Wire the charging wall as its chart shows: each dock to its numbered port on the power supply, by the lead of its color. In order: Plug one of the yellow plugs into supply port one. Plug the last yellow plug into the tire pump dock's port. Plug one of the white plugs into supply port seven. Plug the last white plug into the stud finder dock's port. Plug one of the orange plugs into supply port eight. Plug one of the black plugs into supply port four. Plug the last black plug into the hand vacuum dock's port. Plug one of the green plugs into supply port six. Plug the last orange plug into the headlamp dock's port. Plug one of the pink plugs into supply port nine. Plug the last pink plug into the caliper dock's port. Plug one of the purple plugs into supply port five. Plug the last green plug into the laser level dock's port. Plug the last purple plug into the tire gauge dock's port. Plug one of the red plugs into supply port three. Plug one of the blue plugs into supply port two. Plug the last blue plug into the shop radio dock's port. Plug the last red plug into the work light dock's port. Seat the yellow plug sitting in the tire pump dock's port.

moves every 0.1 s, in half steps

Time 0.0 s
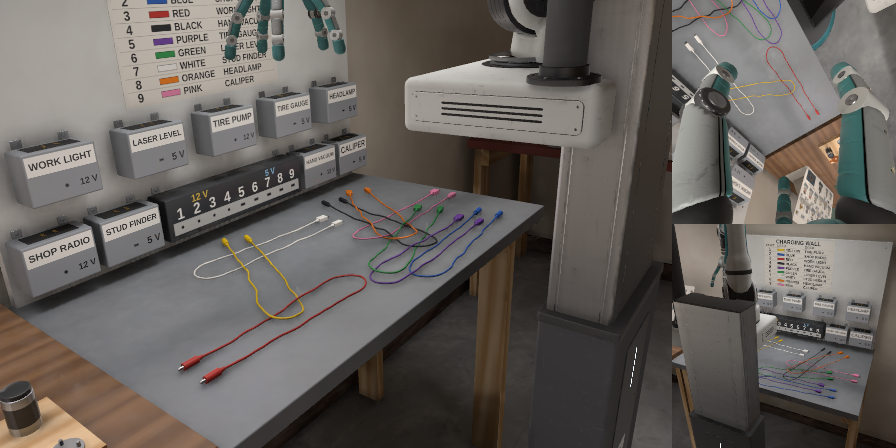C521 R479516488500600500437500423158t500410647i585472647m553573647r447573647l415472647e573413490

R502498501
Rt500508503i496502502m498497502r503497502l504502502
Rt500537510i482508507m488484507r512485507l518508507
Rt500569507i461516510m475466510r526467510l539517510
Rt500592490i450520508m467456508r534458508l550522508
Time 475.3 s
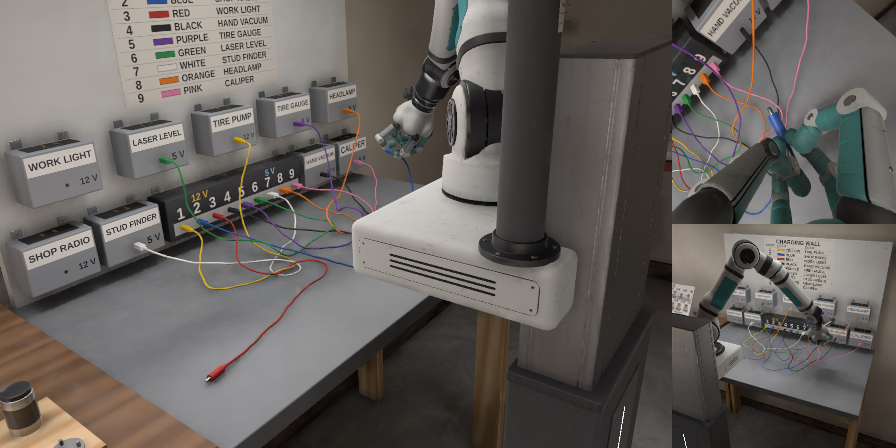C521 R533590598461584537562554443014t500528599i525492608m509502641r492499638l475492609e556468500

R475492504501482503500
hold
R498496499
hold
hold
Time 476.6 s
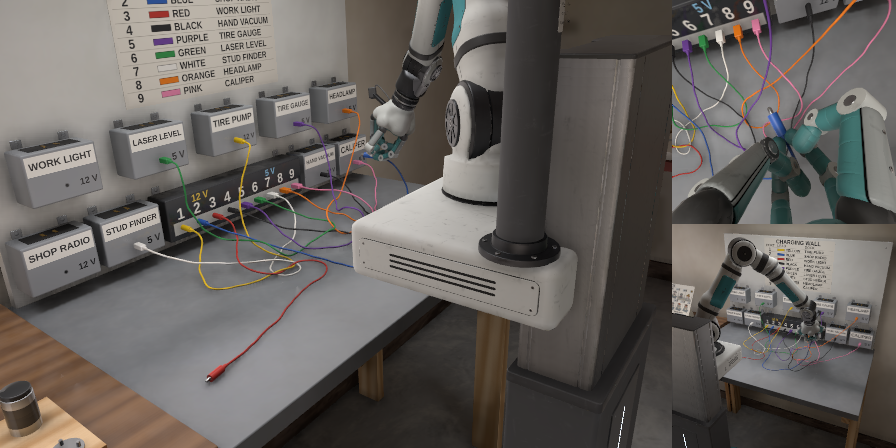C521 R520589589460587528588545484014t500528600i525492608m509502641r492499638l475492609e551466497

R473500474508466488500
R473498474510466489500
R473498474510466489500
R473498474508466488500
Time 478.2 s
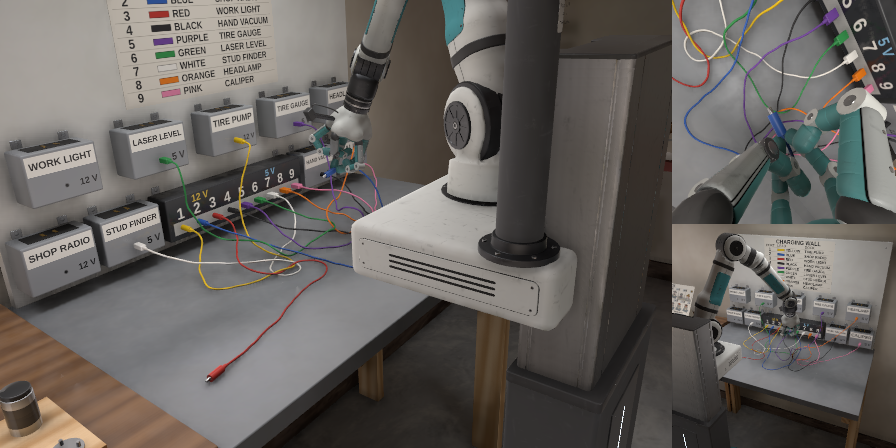C521 R495590567467593515559508581014t500528599i525492608m509502641r492499638l475492609e542462487

R473500474509466492500
R473500474509466492500
R475498475509466492500
R475498475509466492500
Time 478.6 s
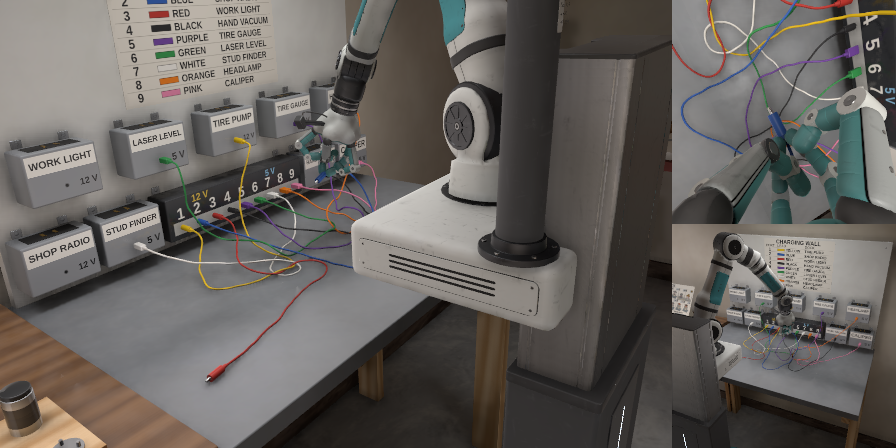C521 R490590562469594513539500592014t500528600i525492608m509502641r492499638l475492609e540462485

R475498475509464492500
R475498475509464492500
R475500475509466492500
R475500475509466492500
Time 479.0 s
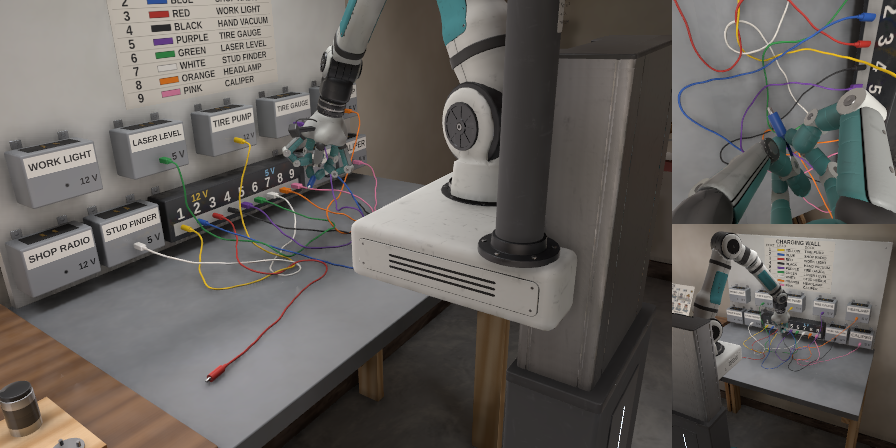C521 R484590556472595512512491599014t500528599i525492608m509502641r492499638l475492609e537461483

R475498475508464494500
R475498475508464494500
R475500475509466492500
R475500475509466492500
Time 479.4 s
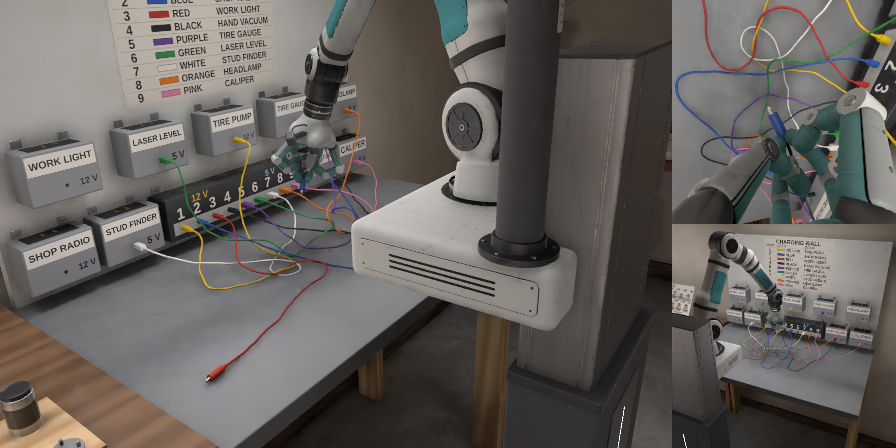C521 R478591551474596511485485598014t500528600i525492608m509502641r492499638l475492609e535461482

R475498475508464494500
R475498475508464494500
R477498475508466494500
R475498475508466494500
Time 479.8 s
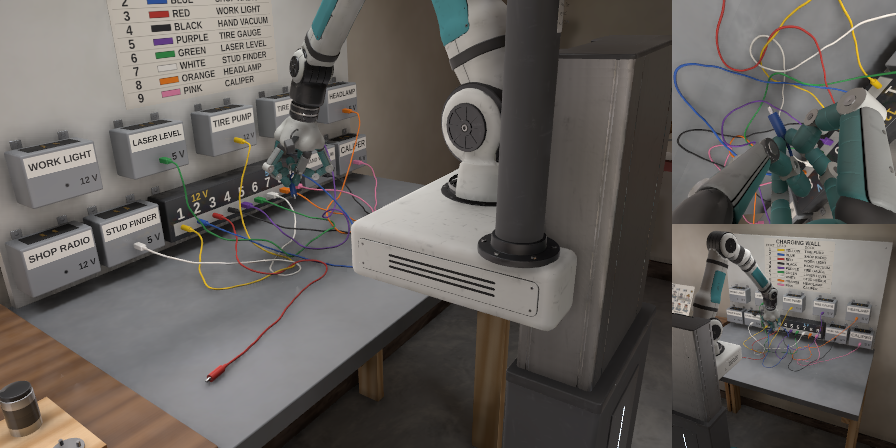C521 R471591545476597511455479587014t500528599i525492608m509502641r492499638l475492609e533461480

R475500475508464494500
R477500475508464494500
R477498475508464494500
R475498473508464494500
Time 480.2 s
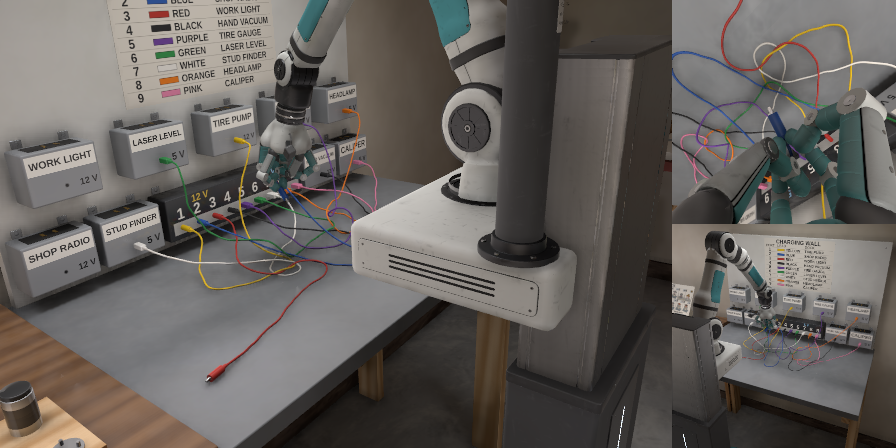C521 R465591539478597511432477569014t500528600i525492608m509502641r492499638l475492609e531461478

R475500473508466494500
R477500475508466494500
R477500475508464496500
R479500476508466496500
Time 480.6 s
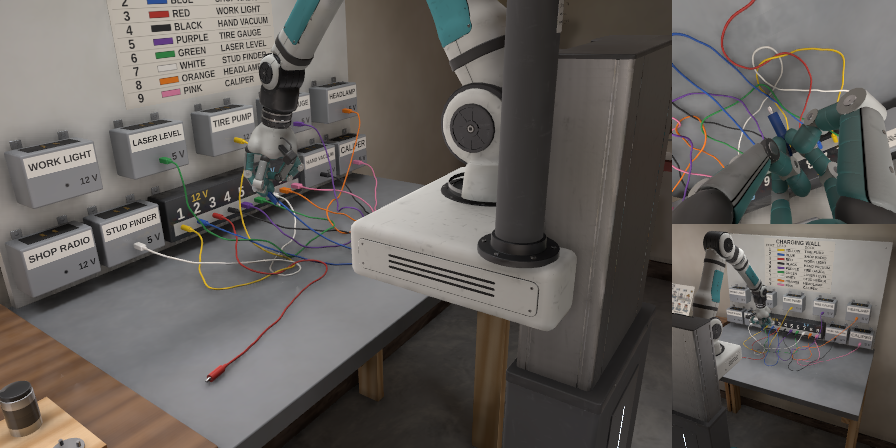C521 R460591534479597511417476550014t500528599i525492608m509502641r492499638l475492609e528462476

R488498485505480497500
R497498495
hold
hold
hold
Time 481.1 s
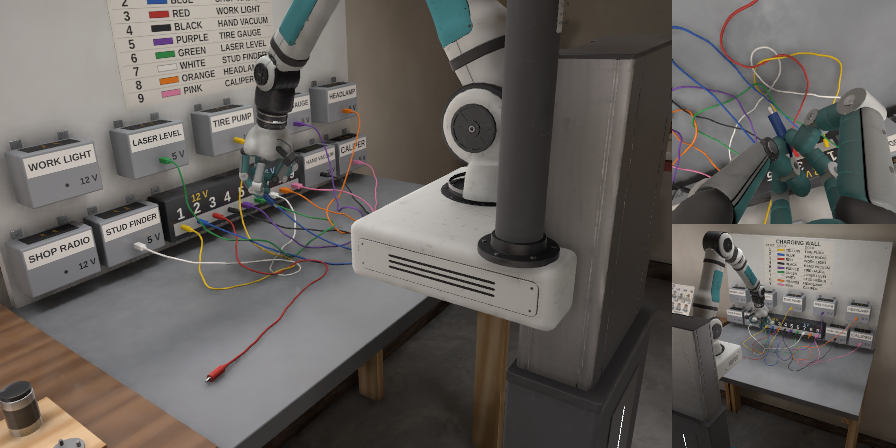C521 R458591532479597511412476542014t500528600i525492608m509502641r492499638l475492609e528462476

hold
R504498501
R506498502
hold
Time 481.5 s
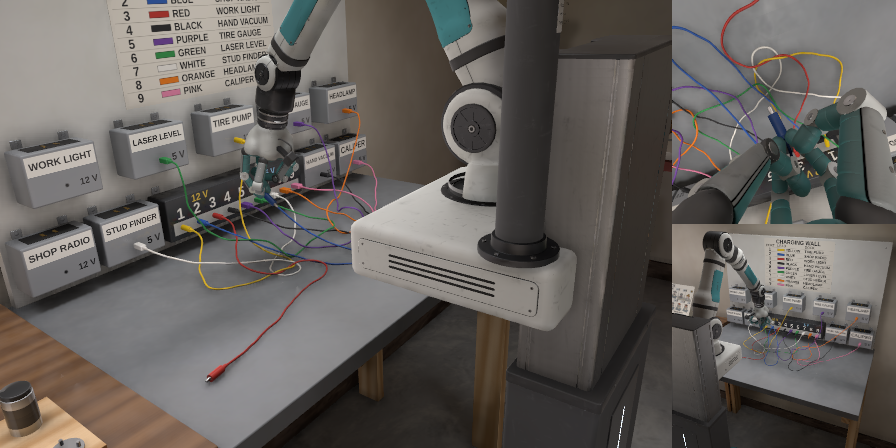C521 R458591532479597511412476542014t500528599i525492608m509502641r492499638l475492609e528462476

hold
hold
R491498489505484497500
R480500478508470494500
R475500473508466494500
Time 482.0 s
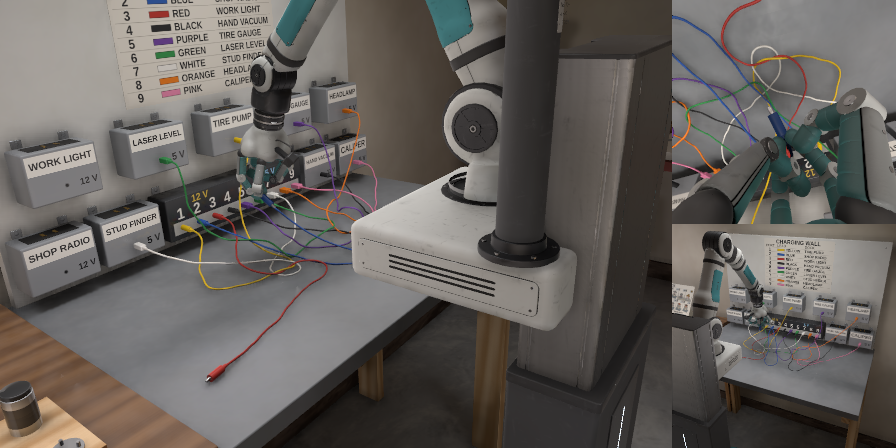C521 R456591531480597512409477534014t500528599i525492608m509502641r492499638l475492609e527462475

R475500473510464495500
R477498475509464497500
R477498475508464496500
R477498475508464494500
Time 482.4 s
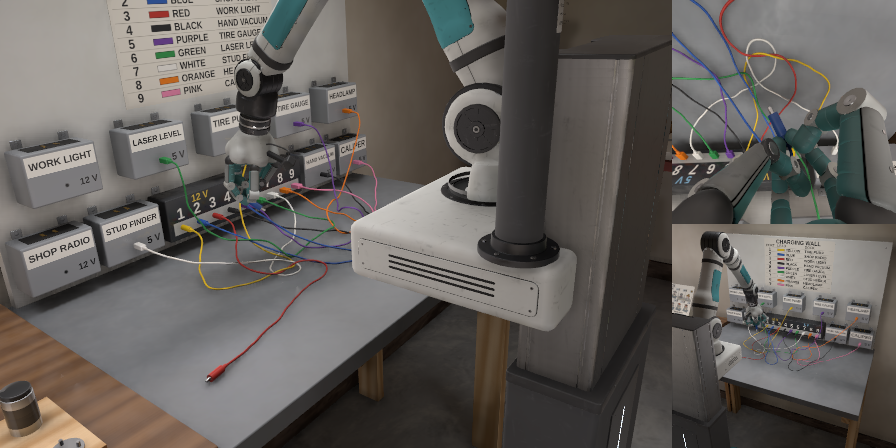C521 R450592524480597513402480503014t500528599i525492608m509502641r492499638l475492609e524462473

R477500473510464495500
R477500473510464495500
R477500473508466496500
R477500473508466496500
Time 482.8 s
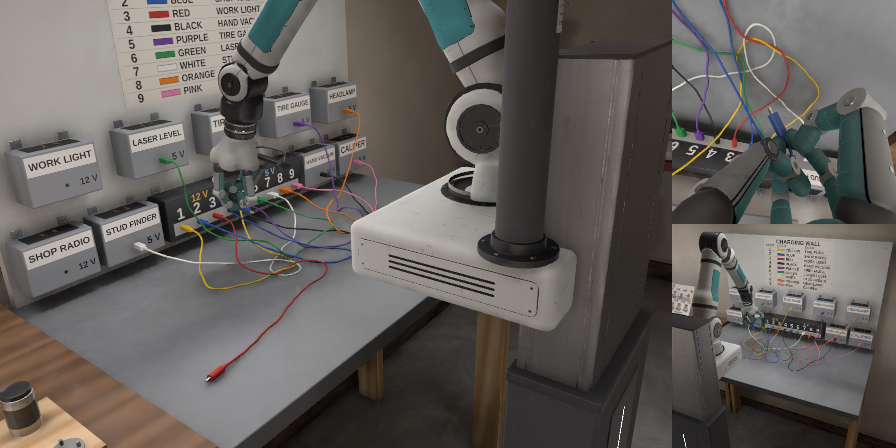C521 R444592519480597515404485475014t500528599i525492608m509502641r492499638l475492609e522463471

R477500473510464495500
R477500475510464495500
R477498475509466497500
R477498473509466497500
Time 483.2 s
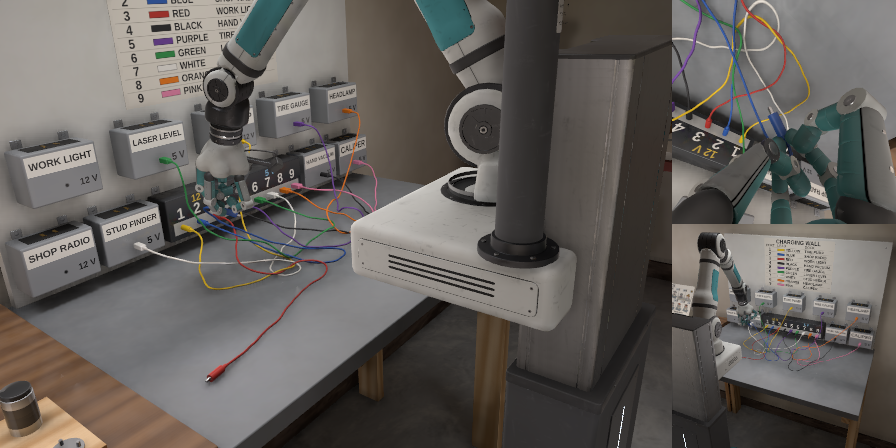C521 R438592513480597517415491449014t500528600i525492608m509502641r492499638l475492609e519463469

R477500473510464495500
R477500473510464495500
R477500473510466495500
R477500473510466495500
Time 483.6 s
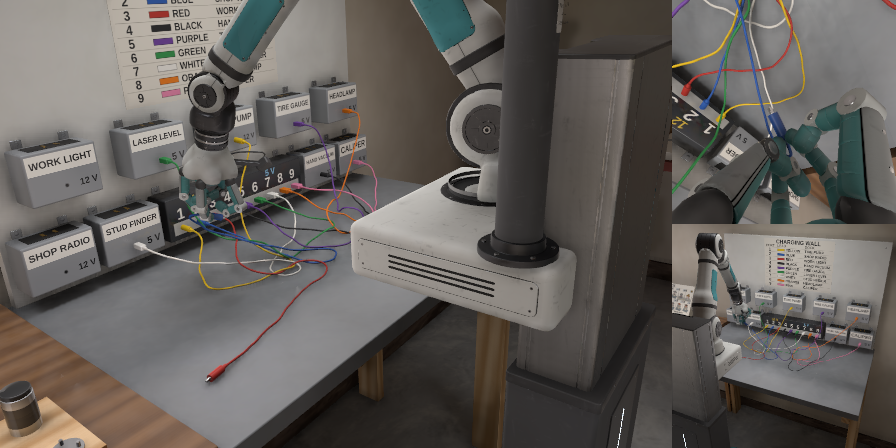C521 R432593507479596519431499427014t500528599i525492608m509502641r492499638l475492609e516464467

R477500473510464495500
R477498475509464497500
R477498473509466497500
R477500473510466495500
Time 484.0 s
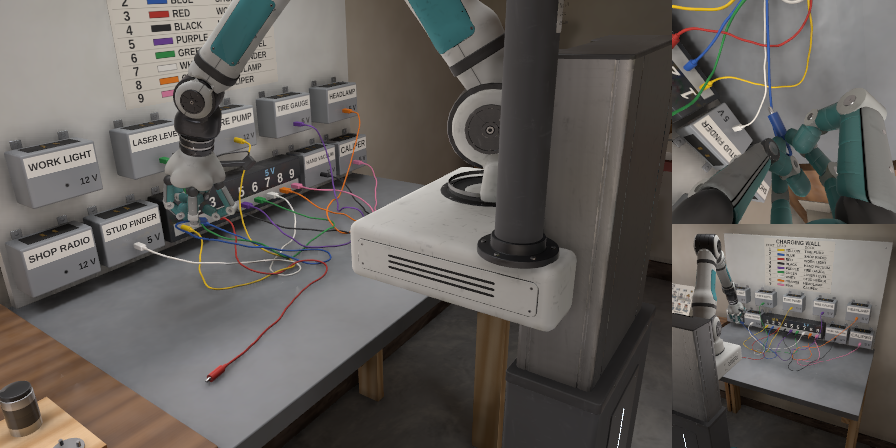C521 R427593501477595521454508412014t500528600i525492608m509502641r492499638l475492609e514465465

R477500473510466495500
R477500473510466495500
R477500473512464496500
R477500473512464496500
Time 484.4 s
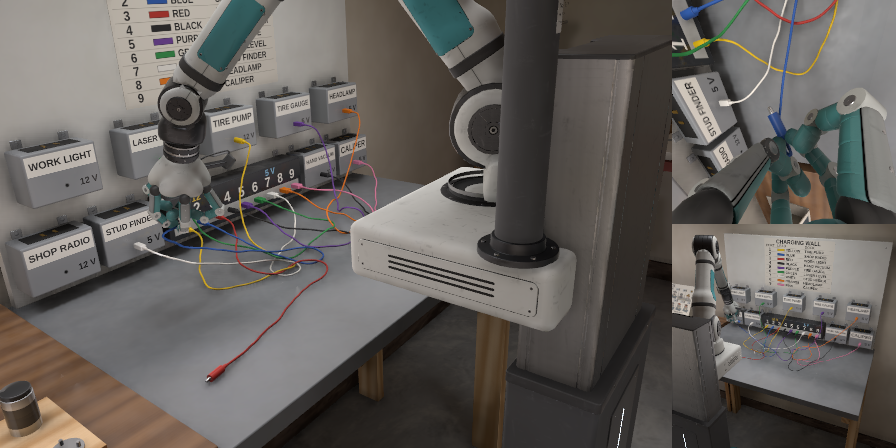C521 R422593496476595522476516404014t500528599i525492608m509502641r492499638l475492609e510467463

R477498473511466497500
R475498473511466497500
R477500475512466496500
R477500473512466496500
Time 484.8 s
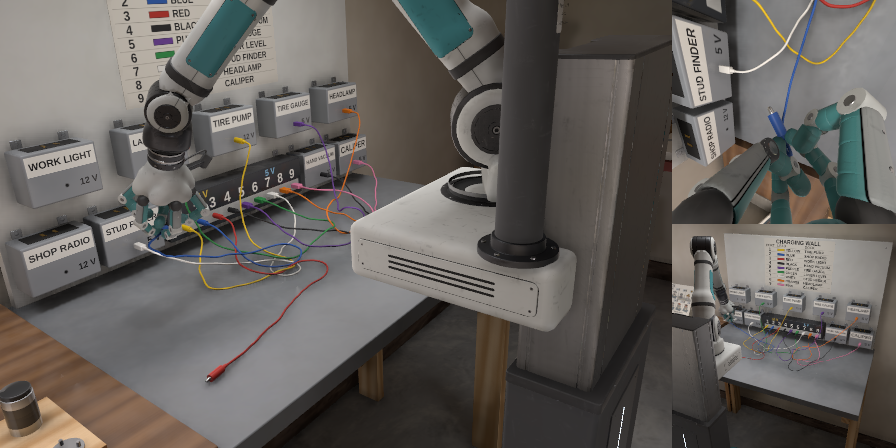C521 R415594489473593524506527404014t500528600i525492608m509502641r492499638l475492609e508468461

R477500473512466496500
R477500473512466496500
R475500473512466496500
R475500475512466496500
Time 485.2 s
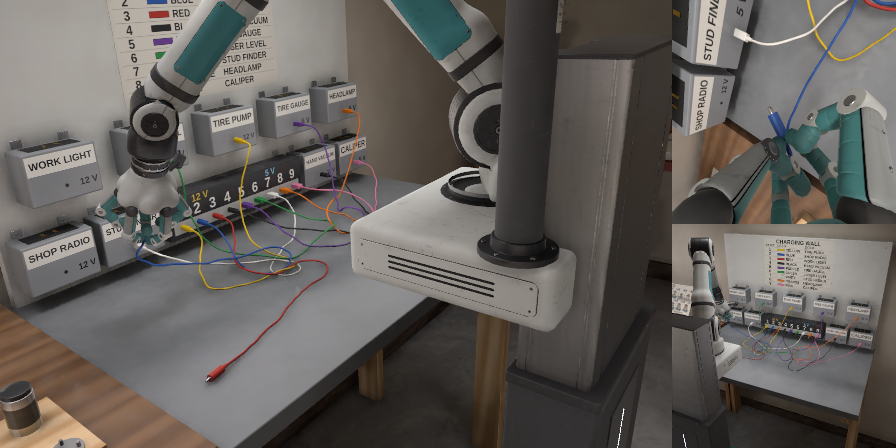C521 R409594483470592525532535412014t500528599i525492608m509502641r492499638l475492609e505470458

R475500475514466496500
R474502477514466496500
R472504476514468496500
R468510481514468496500
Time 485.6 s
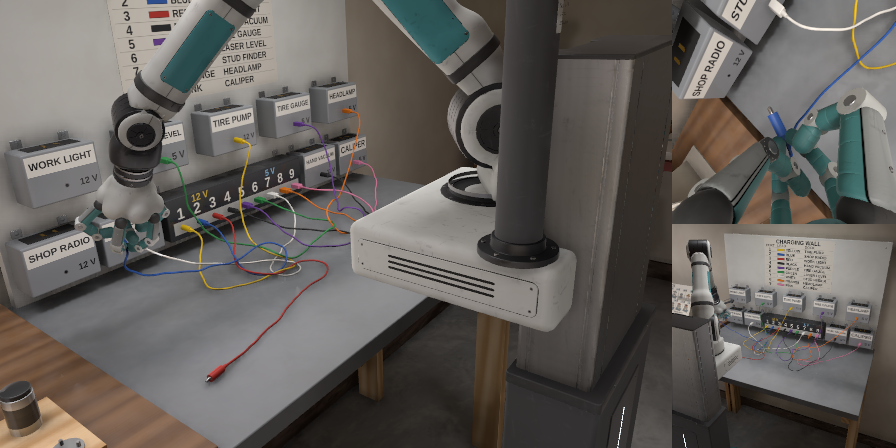C521 R402595478467590527554542427014t500528600i525492608m509502641r492499638l475492609e501472456

R462514487512468496500
R454528499512472496500
R446540511509476497500
R446550524506486500500
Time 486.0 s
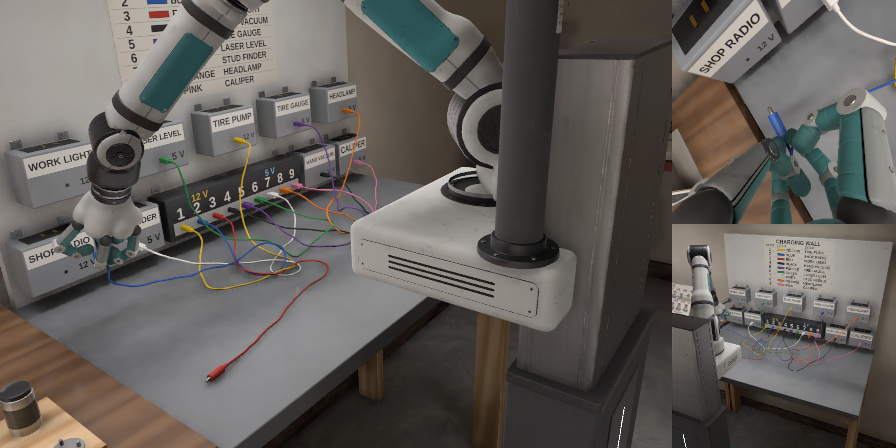C521 R391602477464589527570545445014t500528599i525492608m509502641r492499638l475492609e492480456

R450554536
R453550541499498502500
R456542542
R462528538
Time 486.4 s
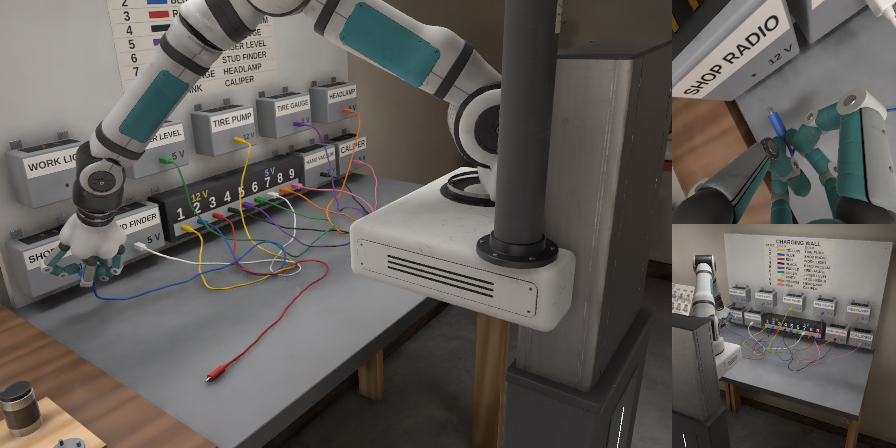C521 R381612484463589527572546447014t500528599i525492608m509502641r492499638l475492609e482493460

R470514528501500503500
R484504516
hold
hold
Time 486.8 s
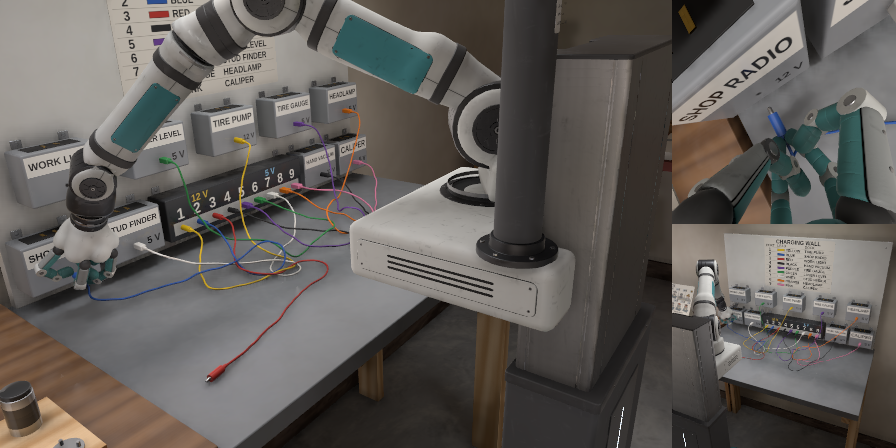C521 R375616489463589527571546447014t500528600i525492608m509502641r492499638l475492609e479497462

hold
hold
hold
hold
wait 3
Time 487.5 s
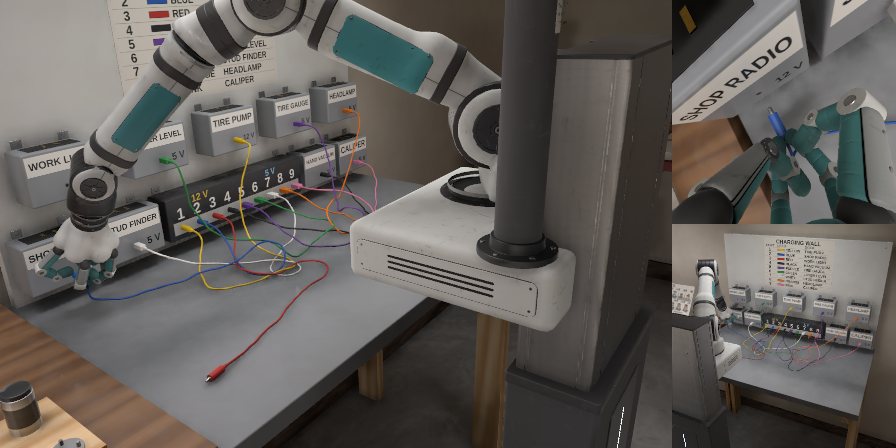C521 R375616489463589528571546447014t500528600i525492608m509502641r492499638l475492609e479497462

R493496508498496499500
R485494514496494499500
R485494512
R491494509
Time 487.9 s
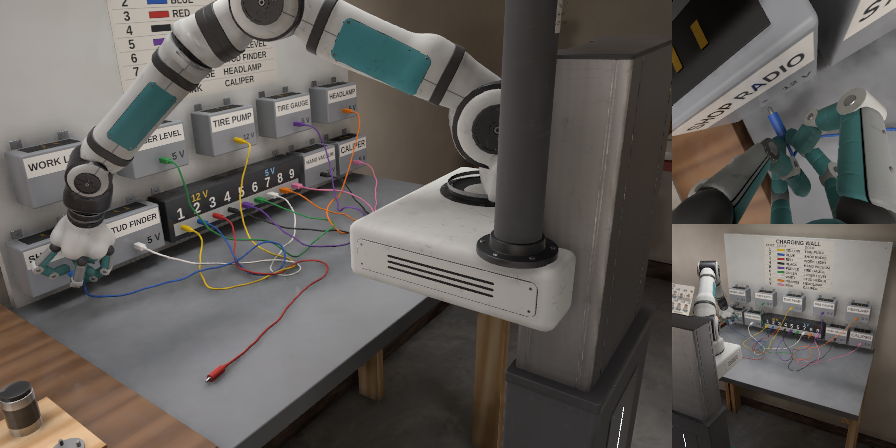C521 R372616491463589525573545449014t500528599i525492608m509502641r492499638l475492609e478499464

R496496507
R498498506
R498498506
R499498504
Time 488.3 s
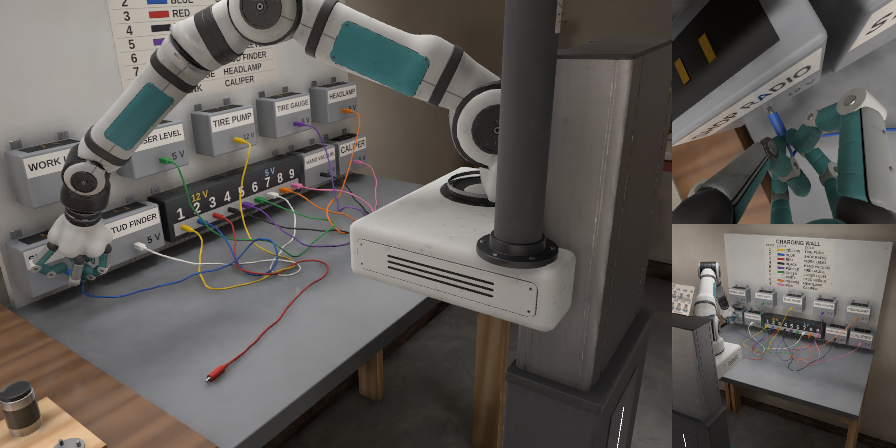C521 R371615492463589525573545449014t500528599i525492608m509502641r492499638l475492609e477501464

R499496504
R496494505
R496492507
R496492507
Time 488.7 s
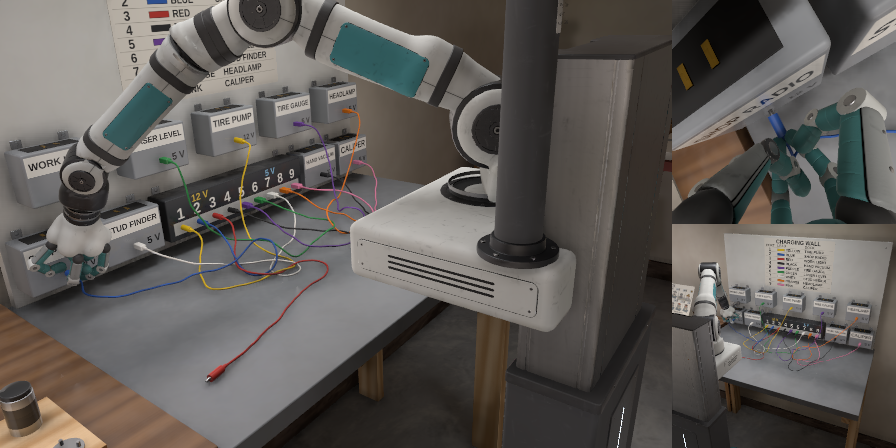C521 R370615493463589525573545448014t500528600i525492608m508503641r492501639l475492609e477501465

R496494505
R494494504
hold
hold
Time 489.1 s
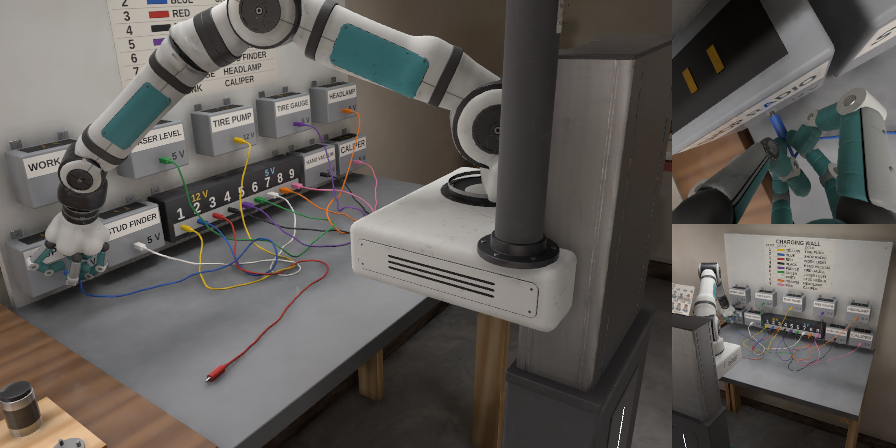C521 R370615493463589525573545449015t500528599i525492608m508505642r492502639l475492609e477502465

hold
R496494507
R492492510
R492490510
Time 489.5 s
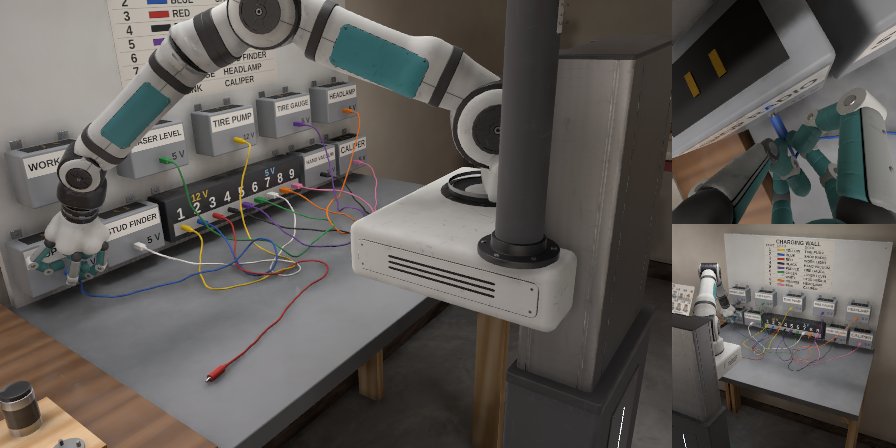C521 R369615494463590525573545448016t500528600i525492608m508506643r491504640l475492609e477502465

R491490508
R491492508
R489494509
hold
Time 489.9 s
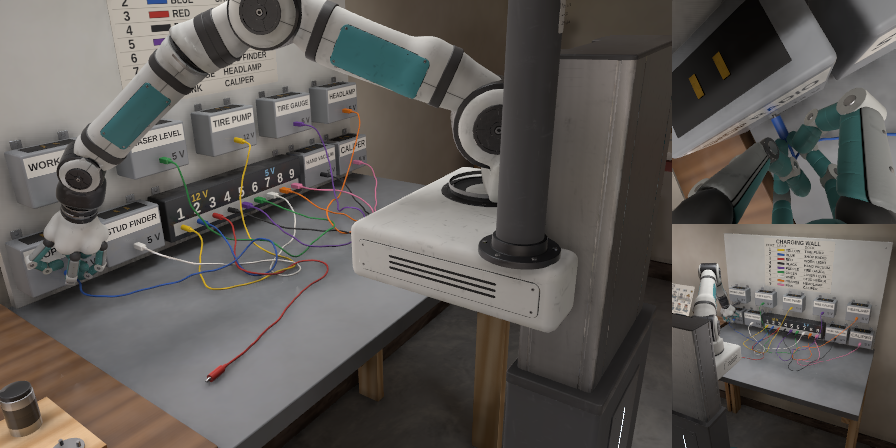C521 R369614494462589526572546448017t500528599i525492608m508508643r491506641l475492609e476502465

R490496511
R489496513
R491494514
R491492514
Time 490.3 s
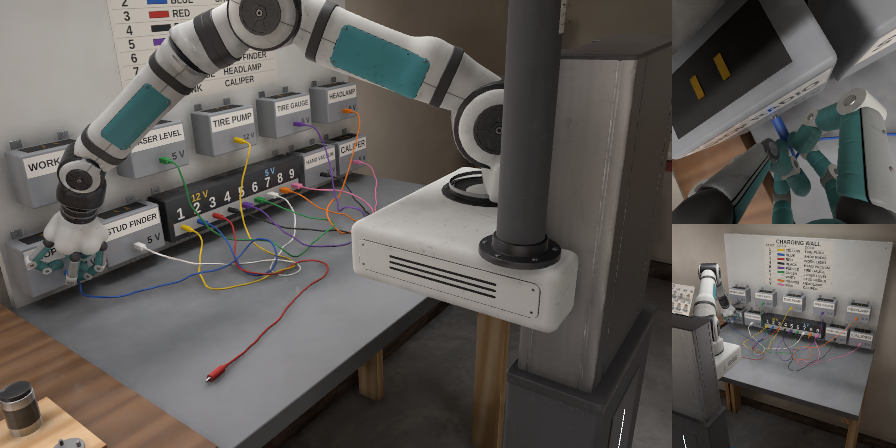C521 R369614494462589526572546448017t500528600i525492608m508509643r491506641l475492609e476503465

R490490516
hold
R491494514
hold
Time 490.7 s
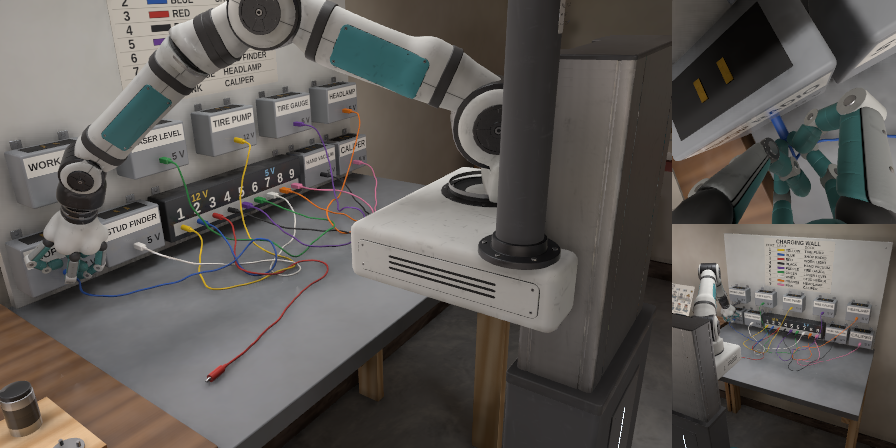C521 R368614495461588527571548449017t500528599i525492608m508508643r491506641l475492609e476502465

R492498512
R492496512
hold
R492494512
hold
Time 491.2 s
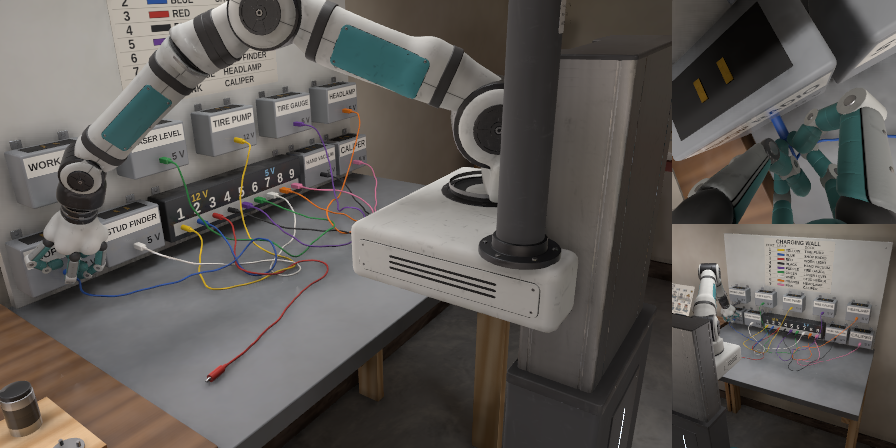C521 R368614495461588527571548449017t500528600i525492608m508508643r491506641l475492609e476502465

hold
Rm503505500r497505500
hold
Rm503505500r497506500
Rm503505500r498506500
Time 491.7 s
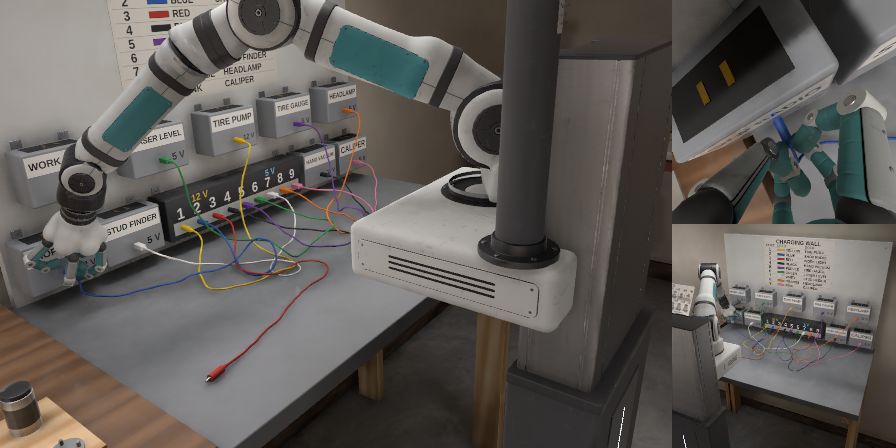C521 R367614495460587528570549449023t500528599i525492608m511512643r489510640l475492609e476502465

R497494509m503505500r497505500
Rm503505499r495506501
Rm502504502r498504504
Rm499501502r502500502
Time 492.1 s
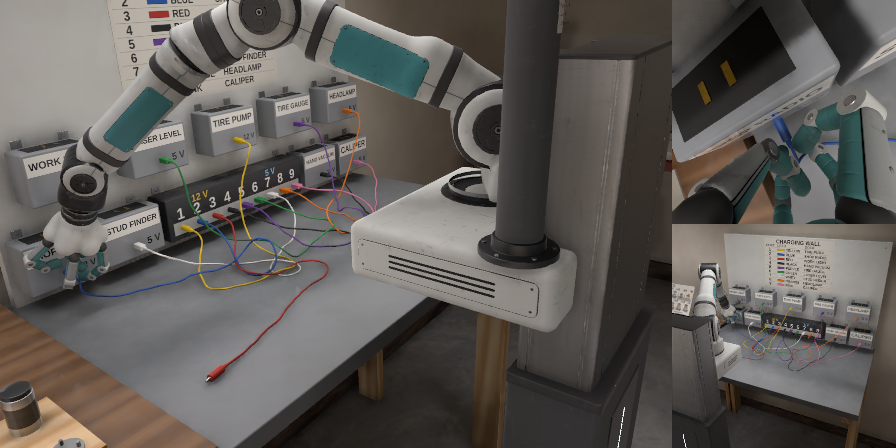C521 R367614495459587528570550449031t500528600i525492608m514517643r485516642l475492609e476502465

Rm497498501r504498501
Rm497498501r503498501
Rm499499502
Rr501500502
R499492508r500501502
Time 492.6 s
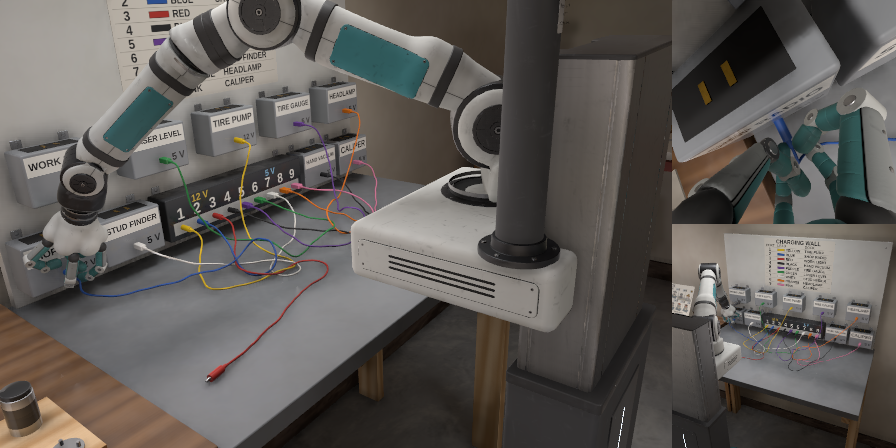C521 R367614495459587528570550449029t500528599i525492608m512516646r489515644l475492609e476502465

R508476501r499502502
R522456491493496489500
R546448471
R567452451496494492500
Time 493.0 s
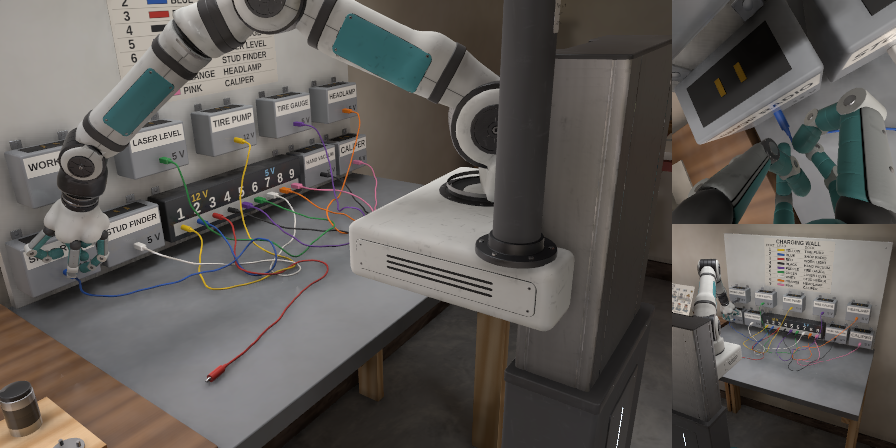C521 R372607492462589526572546448030t500528600i525492608m512516646r488516646l475492609e481495464

R575458445499484496500
R576470449505474497500
R567482457506468500500
R558488465506466500500
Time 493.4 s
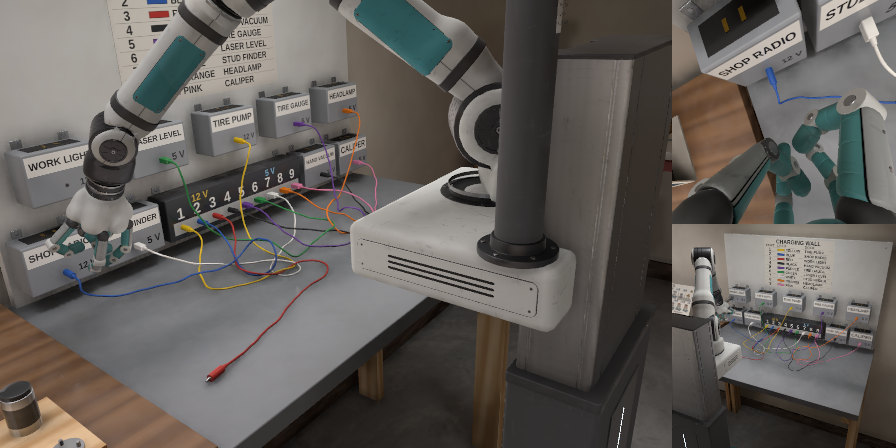C521 R387601481458588522580547463030t500528599i525492608m512516646r488516646l475492609e492480459

R554492470506464500500
R554494472504464501500
R554494472502464501500
R554494470504464501500
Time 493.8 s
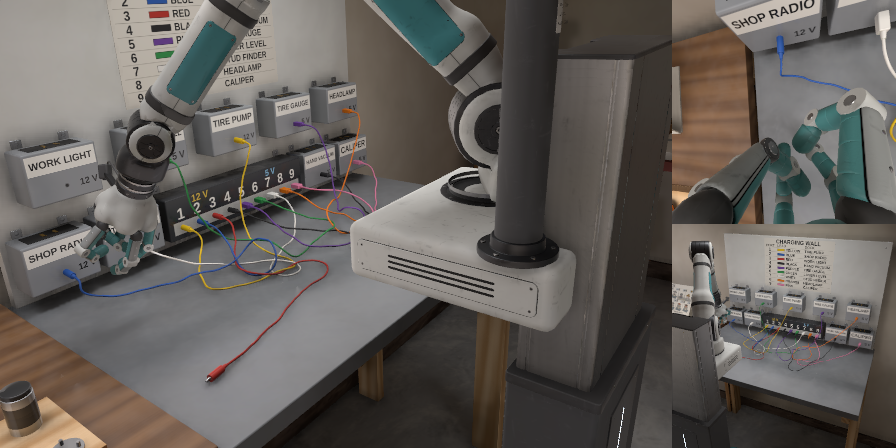C521 R398599474453587513587548488030t500528600i525492608m512516646r488516646l475492609e500473458

R545496473506472502500
R524496485502486501500
R508498494500496500500
hold
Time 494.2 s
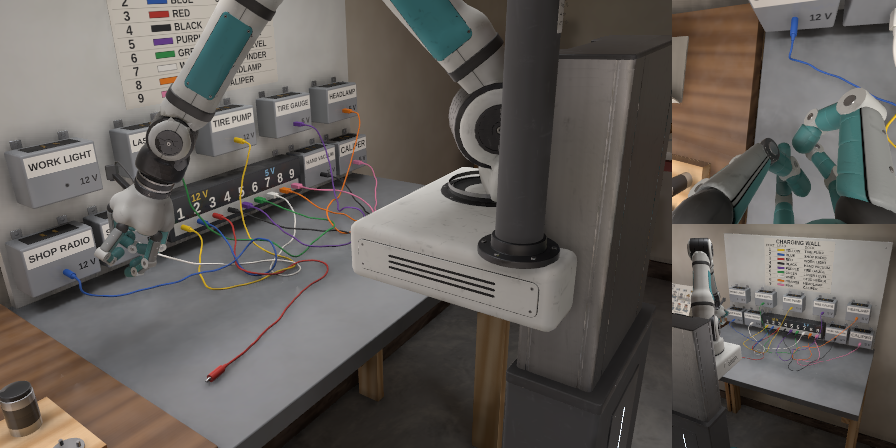C521 R404599470451587508587549501030t500528599i525492608m512516646r488516646l475492609e504470458

hold
hold
R508498507502498501500
R514498515506496502500
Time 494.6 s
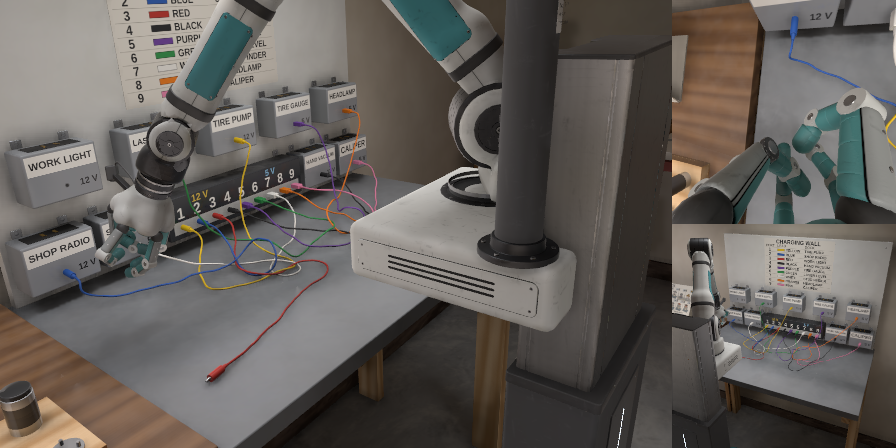C521 R404599471451587509587549502030t500528600i525492608m512516646r488516646l475492609e504470458

R528498530509492505500
R540498545511488506500
R542496546509488505500
R534498537507490504500
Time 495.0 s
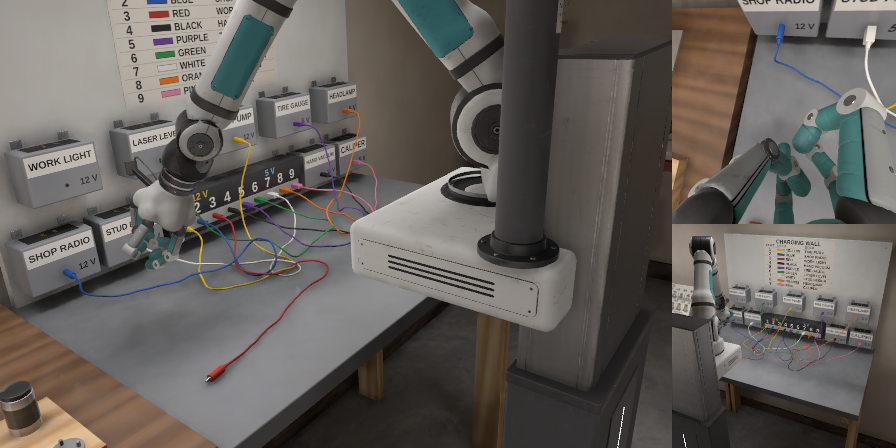C521 R411599479447584511585552512030t500528599i525492608m512516646r488516646l475492609e508467461

R518498521
R506496506502498501500
hold
hold
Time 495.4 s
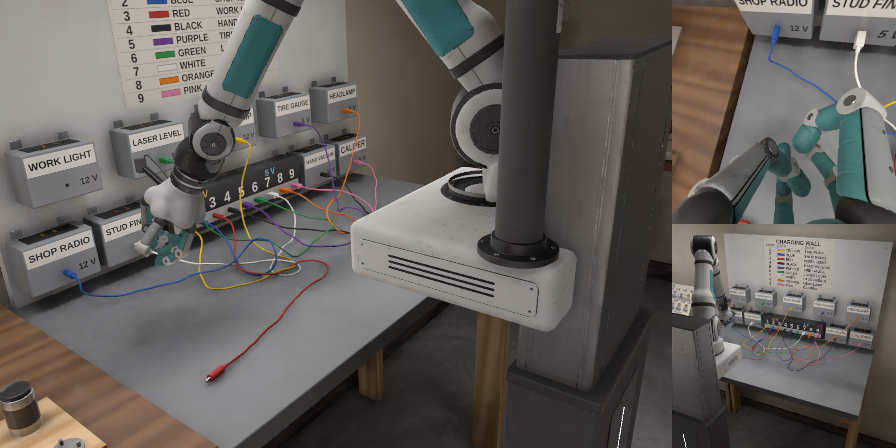C521 R413599481446583511584553515030t500528599i525492608m512516646r488516646l475492609e510467462

hold
hold
R501498503
hold
hold
